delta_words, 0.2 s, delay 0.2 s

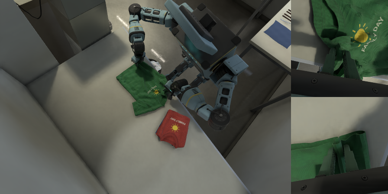R 27 1103 762, 0 100 1, 67 0 74, 20. L 242 1078 514, -28 94 22, -75 -35 57, 18. Base. Camera 1117, 7 92 39, 100 -8 0

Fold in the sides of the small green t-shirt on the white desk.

R down 3 away 1 tipaway 0 open 3 L right 0 open 4 B500500500
